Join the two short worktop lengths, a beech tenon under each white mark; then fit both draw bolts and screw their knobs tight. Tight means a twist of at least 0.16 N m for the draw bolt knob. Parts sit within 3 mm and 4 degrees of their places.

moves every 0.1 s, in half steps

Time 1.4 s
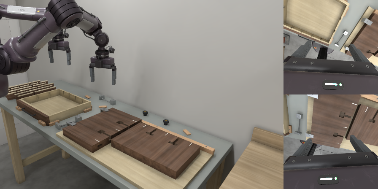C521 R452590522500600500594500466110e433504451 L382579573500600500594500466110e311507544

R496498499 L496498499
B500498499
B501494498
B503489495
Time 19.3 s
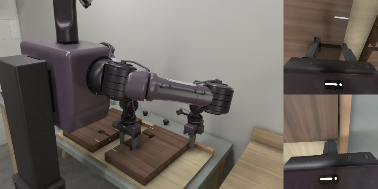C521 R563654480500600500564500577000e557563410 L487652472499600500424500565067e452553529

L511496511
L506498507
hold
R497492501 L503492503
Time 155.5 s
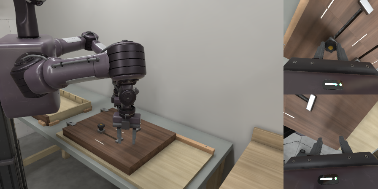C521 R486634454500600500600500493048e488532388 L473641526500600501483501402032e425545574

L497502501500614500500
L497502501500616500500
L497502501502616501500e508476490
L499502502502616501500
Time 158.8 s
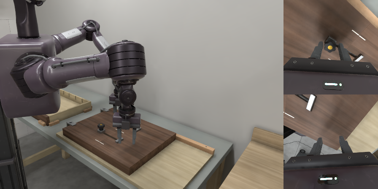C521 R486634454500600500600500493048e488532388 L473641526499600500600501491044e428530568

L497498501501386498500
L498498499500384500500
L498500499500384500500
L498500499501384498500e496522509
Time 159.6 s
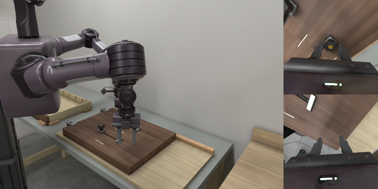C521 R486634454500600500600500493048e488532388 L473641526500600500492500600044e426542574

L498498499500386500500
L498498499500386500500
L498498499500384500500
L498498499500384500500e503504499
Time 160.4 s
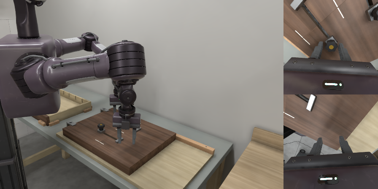C521 R486634454500600500600500493048e488532388 L473641526500600500403500475044e425546575

L500500500500384500500e503502499
L498500499500384500500e503496499
L497498501500384500482
L498498499500386500500e503506499
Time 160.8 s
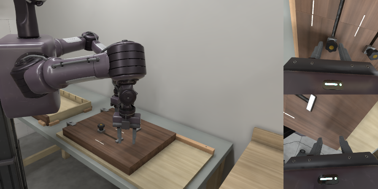C521 R486634454500600500600500493048e488532388 L474641526500600500457500409044e425546575

L496500499500394500500
L498498499500434500500
L498498499500476500500
hold
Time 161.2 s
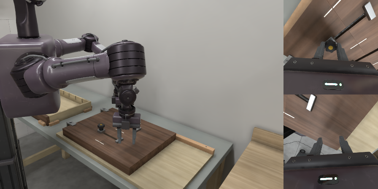C521 R486634454500600500600500493048e488532388 L473641526500600500507500400032e425547575

hold
L497498501501500498491
hold
hold
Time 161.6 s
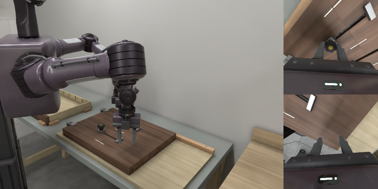C521 R486634454500600500600500493048e488532388 L473641526500600501508501400032e424547575

hold
L498500499500546500500e511472489
L498500499500590500500
L498500499500606500500e508474490
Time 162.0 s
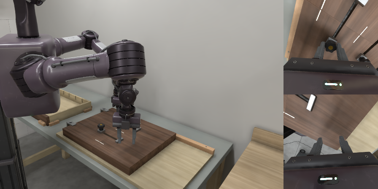C521 R486634454500600500600500493048e488532388 L473641526500600500465500406032e425543574

L500500500502606501500
L499500502502606501500
L499500502502606501500
L499500502503606499500
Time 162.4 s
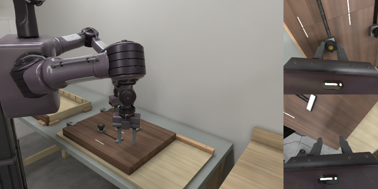C521 R486634454500600500600500493048e488532388 L473641526500600500408500460032e426539573

L499500502503606499500
L501500503502606501500
L501500503502608501500e513478484
L501500503503608499500
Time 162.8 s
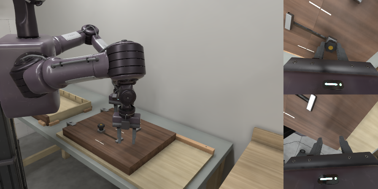C521 R486634454500600500600500493048e488532388 L473641526500600499408500539032e427536571

L501500503503606499500
L501500503503606499500e511476483
L502500501503606499500
L502500501503606499500e507500492
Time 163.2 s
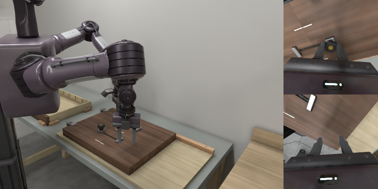C521 R486634454500600500600500493048e488532388 L473641526501600499464501593032e427531569

L502500501502606501500e505508498
L502500501502606501500
L502500501503606499500e509504493
L502500501503608499500
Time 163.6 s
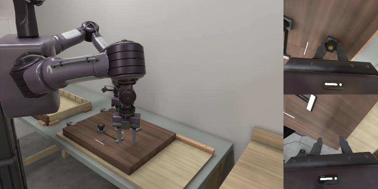C521 R486634454500600500600500493048e488532388 L473641526500600500542500591032e428531569

L502500501502606501500e506504496
L502500501502606501500
L502500501503606499500e506502496
L503500499503608499500e505504498
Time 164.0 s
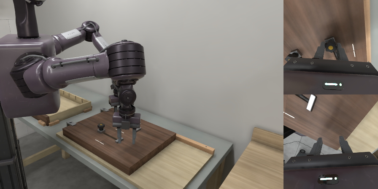C521 R486634454500600500600500493048e488532388 L473641526500600500595500533032e428531569

L503500499500602500500
L502500501500564500490e503502499
L501500503501526498490
L502500501501508498490
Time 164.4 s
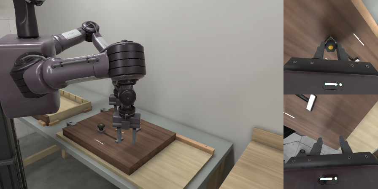C521 R486634454500600500600500493048e488532388 L473641526500600500600500496033e428531569

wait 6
L500500500501502498515
hold
hold
hold
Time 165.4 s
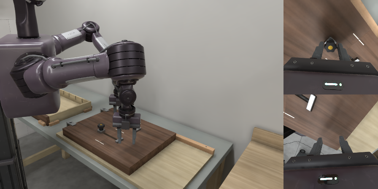C521 R486634454500600500600500493048e488532388 L473641526500600500600500495047e428531569

L498498499500500500500
hold
L498498499
hold
hold
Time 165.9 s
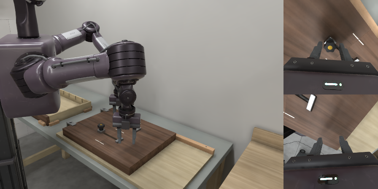C521 R486634454500600500600500493048e488532388 L473641526500600500600500495048e428531569

R506484481500500500522 L494468510
R512468460 L488436523500500500522
R516456444 L480426544
R518452438 L473434562e434490540
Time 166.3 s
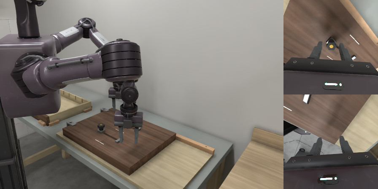C521 R489628446500600500600500493057e484530378 L472631532500600500600500495048e420526573

R515456446 L474446565e438502537
R512468460 L479460552
R508484480 L488478530
R503494493
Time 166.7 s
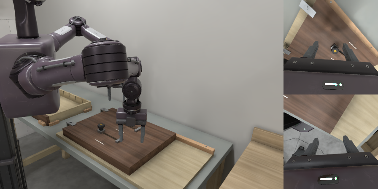C521 R492621437500600500600500493070e478529369 L467622542500600500600500495070e409525579

hold
hold
L498498499
hold
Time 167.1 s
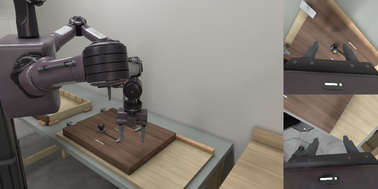C521 R492621437500600500600500493070e478529369 L468622542500600500600500495070e409525579

R497498501
R497498503
hold
hold
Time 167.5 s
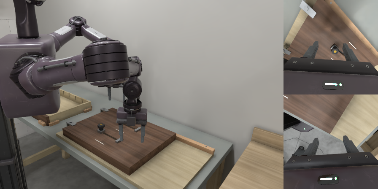C521 R492621438500600500600500493070e479529369 L468622543500600500600500495070e409525579

hold
hold
hold
hold
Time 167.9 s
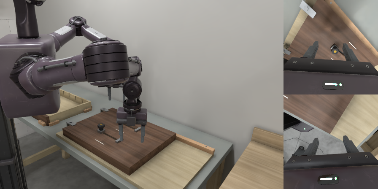C521 R492621438500600500600500493070e479529369 L468622542500600500600500495070e409525579

hold
hold
hold
hold
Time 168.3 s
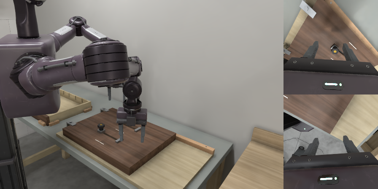C521 R492621438500600500600500493070e479529369 L468622542500600500600500495070e409525579

done
